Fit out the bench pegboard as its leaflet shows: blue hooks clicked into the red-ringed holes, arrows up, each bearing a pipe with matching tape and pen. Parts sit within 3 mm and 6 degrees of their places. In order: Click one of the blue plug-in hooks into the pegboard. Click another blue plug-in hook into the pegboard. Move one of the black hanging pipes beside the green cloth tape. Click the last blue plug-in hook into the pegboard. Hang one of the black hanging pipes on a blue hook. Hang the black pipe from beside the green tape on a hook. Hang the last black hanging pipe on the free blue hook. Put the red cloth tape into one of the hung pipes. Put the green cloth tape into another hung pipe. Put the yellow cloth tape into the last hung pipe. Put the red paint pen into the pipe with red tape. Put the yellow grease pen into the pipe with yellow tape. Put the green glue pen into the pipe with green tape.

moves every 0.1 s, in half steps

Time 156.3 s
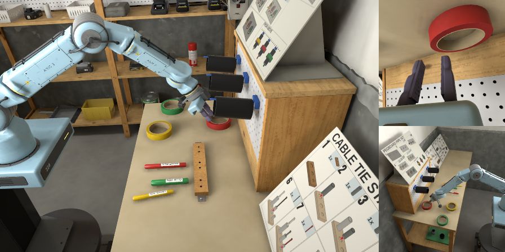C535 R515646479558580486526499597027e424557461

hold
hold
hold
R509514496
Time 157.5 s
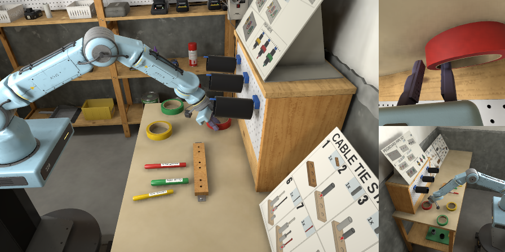C535 R521655477558580486525499597027e429568461

R499502496500500500473
R499500496
R499500496
R500500498
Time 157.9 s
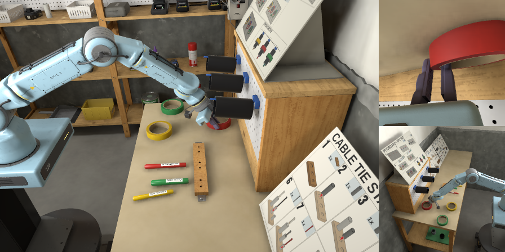C535 R521655476558580486525499597013e429567460

hold
hold
R500488500
R500474500
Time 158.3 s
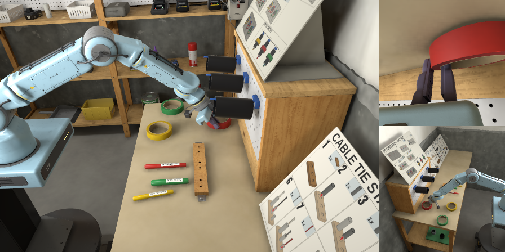C535 R521654476558580486525499597012e429567460

R496456499498498500500
R489444498496496501500e484460483
R474432493485484499500
R461430488473472498500
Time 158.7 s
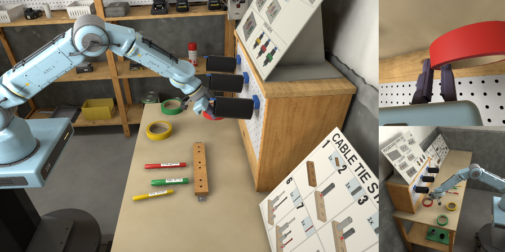C535 R517641475559579485517507598012e425558458

R453432490459458499500
R452440488445448502500
R452448488439444503500
R452452488437444504500
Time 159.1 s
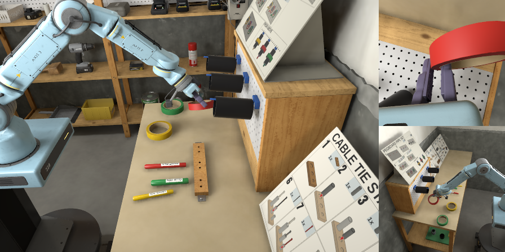C535 R506629473566572478479545587012e414543462

R449450485435446504500
R447450483431446505500
R445452484432450507500e446456514
R447454483432452509500
